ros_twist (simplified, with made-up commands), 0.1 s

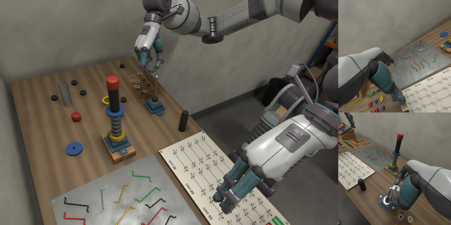R 494 -377 179, -11 32 -94, 94 34 0, 8, tips 24 36 134, 26 75 136, 9 55 79. L 584 143 256, 0 0 -100, -100 0 0, 119, tips 21 13 152, 30 -130 154, 6 -130 154. Base. Camera 875 216 644, -46 -56 -69, -83 55 11

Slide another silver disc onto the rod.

right_twist: {linear: {x: 0.000, y: 0.000, z: 0.000}, angular: {x: 0.00, y: 0.00, z: 0.00}}
right_gripper: {position: 0.000}
right_thumb: {thumb_x: 0.000, thumb_y: 0.000, thumb_z: 0.000}
right_index: {index_x: 0.000, index_y: 0.000, index_z: 0.000}
right_middle: {middle_x: 0.000, middle_y: 0.000, middle_z: 0.000}
left_twist: {linear: {x: 0.000, y: 0.000, z: 0.000}, angular: {x: 0.00, y: 0.00, z: 0.00}}
left_gripper: {position: 0.119}
left_thumb: {thumb_x: 0.000, thumb_y: 0.000, thumb_z: 0.000}
left_index: {index_x: 0.000, index_y: 0.000, index_z: 0.000}
left_middle: {middle_x: 0.000, middle_y: 0.000, middle_z: 0.000}
cmd_vel: {linear: {x: 0.000, y: 0.000}, angular: {z: 0.00}}
